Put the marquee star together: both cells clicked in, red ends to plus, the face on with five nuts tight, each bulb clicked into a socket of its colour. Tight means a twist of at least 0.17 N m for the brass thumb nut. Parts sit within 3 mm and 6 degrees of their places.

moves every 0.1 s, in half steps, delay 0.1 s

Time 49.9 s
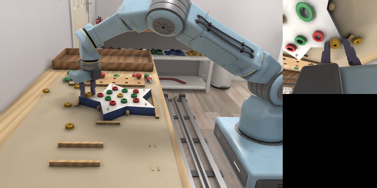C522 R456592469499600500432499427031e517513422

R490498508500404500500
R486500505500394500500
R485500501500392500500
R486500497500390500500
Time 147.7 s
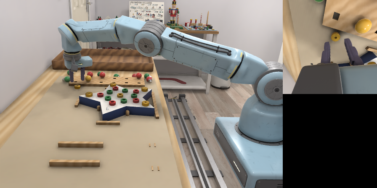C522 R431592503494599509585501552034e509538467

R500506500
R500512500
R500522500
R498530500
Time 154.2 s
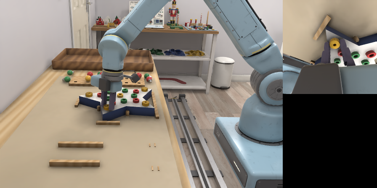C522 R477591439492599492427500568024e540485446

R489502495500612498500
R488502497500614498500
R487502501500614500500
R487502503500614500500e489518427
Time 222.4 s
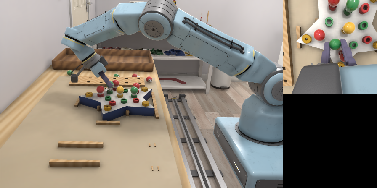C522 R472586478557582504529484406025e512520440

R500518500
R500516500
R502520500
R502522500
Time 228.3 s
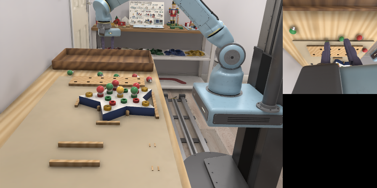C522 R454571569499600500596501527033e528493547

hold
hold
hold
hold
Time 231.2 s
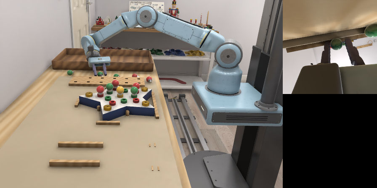C522 R448598542526560425594500533036e507532567

R502500500
hold
hold
hold
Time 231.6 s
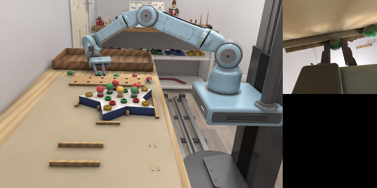C522 R449598542526560425594500533026e507531567

hold
hold
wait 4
R498488500
R500472498
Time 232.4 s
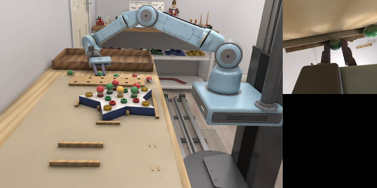C522 R449598542527560425594500533025e507531567

R504446493504498501500
R508426485510498502500
R519424463520494509500
R533442442533488516500
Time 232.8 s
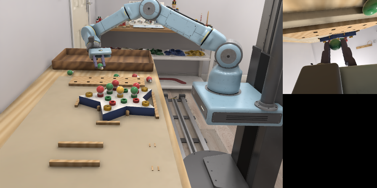C522 R450585540526565429594500534025e510523565

R542466420543484525500
R549486407550482531500
R555496400553480535500
R553498402552480539500
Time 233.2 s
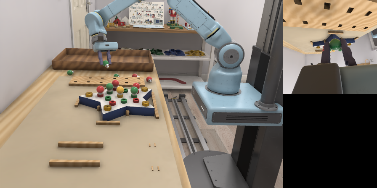C522 R460579521518588457589505546025e521499545

R553500402552480541500e582430398
R550498403547480542500e577446420
R547498408542478541500e569460434
R543498416536480540500e560472438
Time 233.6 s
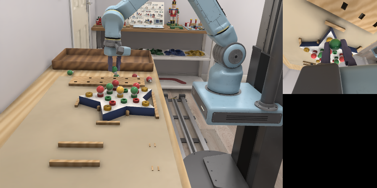C522 R471579500492599493578511562025e538483524

R542500420534480539500e555480435
R539500425530482538500e549488434
R532504434525484533500e543496434
R524512452517490525500
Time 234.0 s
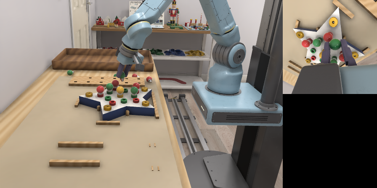C522 R480579483463592513564515576025e551479510

R515516471511494515500
R507512487506496508500
hold
hold
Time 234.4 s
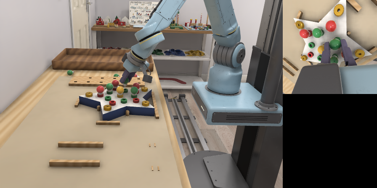C522 R483582478454587517558515580025e556480500

hold
R500504500498500500500
R500506500496500499500
R500510500496500501500
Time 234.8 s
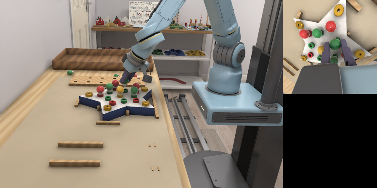C522 R483582478454587516559516580025e555480500

R500512500496500501500
R500514500
R500514500
R500516498
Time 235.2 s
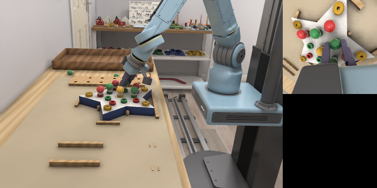C522 R483584478453587514558518579025e555481500

R500522500
R500528500
R500534500
R500538500
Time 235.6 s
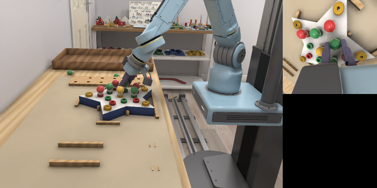C522 R483584478452587516558518579025e555481498

R500538500
R500538502
hold
hold
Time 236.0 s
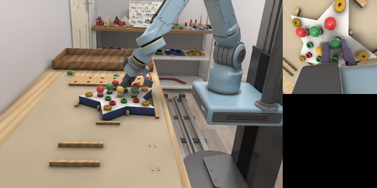C522 R484586476452587515558518580025e555482497

hold
R496532509
R495534511
R495536511
R495538511
hold
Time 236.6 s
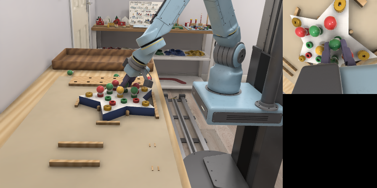C522 R484586476452587515558518580025e555482497

hold
hold
R496518507
R498504501499500498510
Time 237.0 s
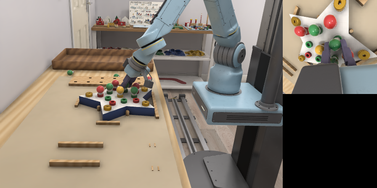C522 R484586476452587515558518580025e555482497

R498500500499500498508
hold
hold
hold
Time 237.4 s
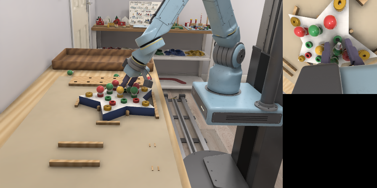C522 R484586476454588515558517579035e554482498

R499498498
R497496495
R497488497
R498480500
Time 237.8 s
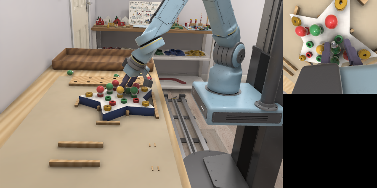C522 R484585475454588514558518579033e554482498

R500476500
R502478500499500498500
R502486507494502484500
R503494513489506469500
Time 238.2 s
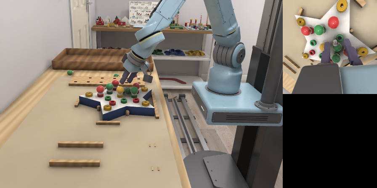C522 R484581475454588514558518579033e556480501

R504502515486506457500
R508504516483504451500
R507504514484502455500
R505502512486502464500
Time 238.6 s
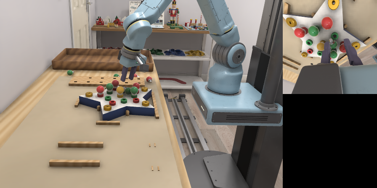C522 R485580478482598506565507576033e547480513

R505502505491500477467
R501502502
hold
hold
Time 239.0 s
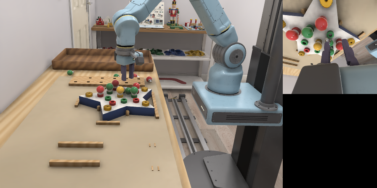C522 R486580480500600499566501575023e541483518

hold
hold
hold
hold
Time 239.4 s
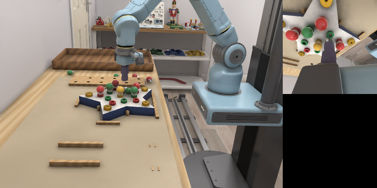C522 R486580480500600499566501575000e541483518

R501502496502492499531
R505502489507482498500
R508504477514466495500
R510504467520452495500
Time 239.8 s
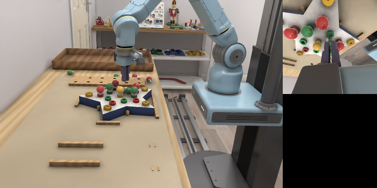C522 R486581479500600502561498579010e540484517

R509506463522446495500
R510506465521450497500
R508504475516462500500
R506502485510476500500
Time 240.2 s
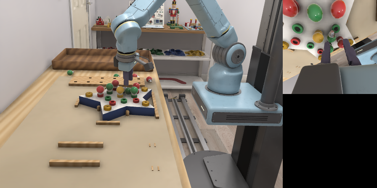C522 R488582472500598517527483595031e538487509

R501500494506488501500
R500500498502496500500
hold
hold
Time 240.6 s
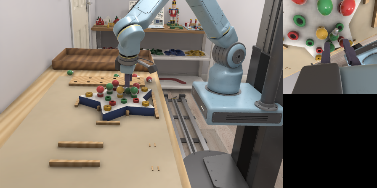C522 R489582469498597523516478596031e539488506

R500506500
R500514502
R499524504
R499532504
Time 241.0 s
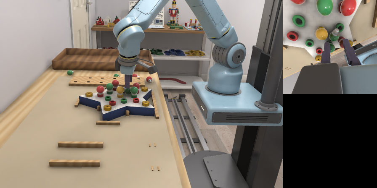C522 R489583470498597522516478596031e538489506

R499534504
R499528504
R501516504
R501508504500500500469e494504507
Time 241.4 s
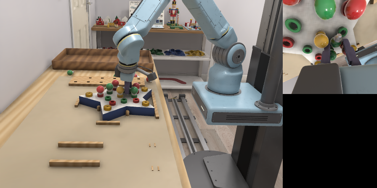C522 R489590471498597522516478596031e536491505

R501502504
hold
hold
hold
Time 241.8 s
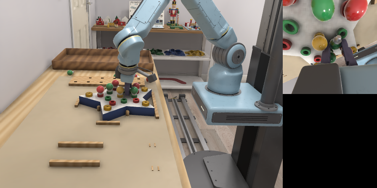C522 R489591471498597522517478596026e535491506

hold
hold
hold
R500494498
R500488498
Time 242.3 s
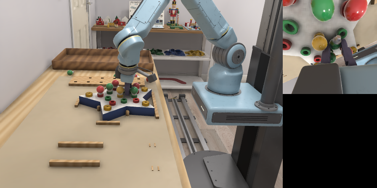C522 R489591471498597522517478596025e535491506

R500480498
R500472498
R501462496
R501456494
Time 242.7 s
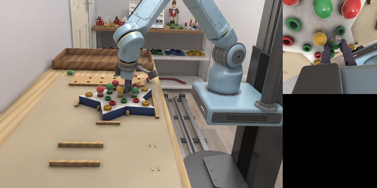C522 R489587471498597522517478596025e537490506

R505452481497494495500
R509450461493486488500
R515464431488476481500
R520486408486468474500
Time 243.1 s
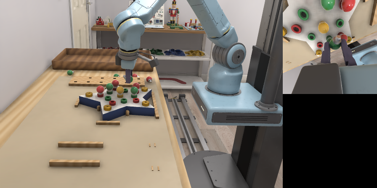C522 R490576466501598520511480597025e540487507

R526502393485462468500
R527512387486462466500
R525536395490466467500
R522558411493472471500
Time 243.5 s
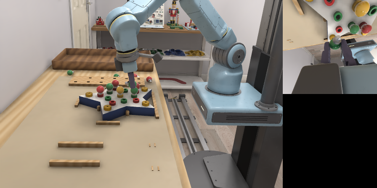C522 R495575444519597512481492598025e533498498

R515578438495480478500
R509584463499488487500e469572466
R504564484499494496500
R501542496
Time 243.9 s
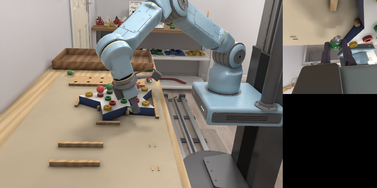C522 R499590430533593513465499594025e525516487

R500520502
R500510502
R500508500
R500510500
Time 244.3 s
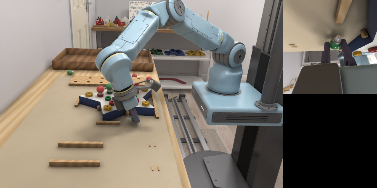C522 R499596429533593513464500593025e523519486

R500508500
R500504500
hold
hold
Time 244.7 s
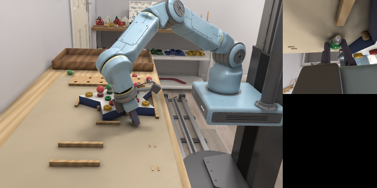C522 R499598429533593513464500593025e523520486

hold
R500500500500500500510
R500500500500500500509
hold
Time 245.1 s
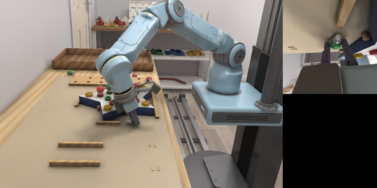C522 R499598429533593513464500593032e523520486

hold
R500496498
R501488494
R503472495500490498500
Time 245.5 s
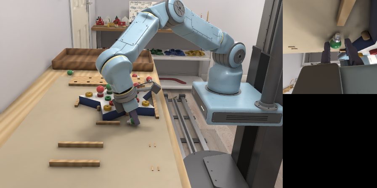C522 R499597429533593513464500593035e523520486

R506456499503474497500
R509460504506452493500
R515478508509428490500
R514494512511412488500
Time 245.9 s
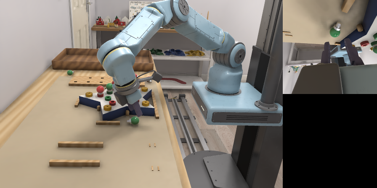C522 R501589429531592524440499580035e526518483

R513498513515402489500
R511500515516398492500
R506500516517392496500
R502498519518390500500e538458495
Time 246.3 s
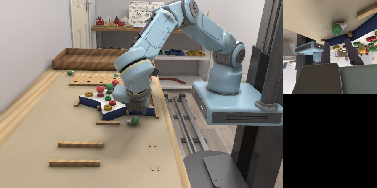C522 R503589432509586550402499519035e533518475

R498498516519388505500e535450507
R495500513518390509500e533444518
R493500511516390512500e530440528
R492502508513392513500e526440537
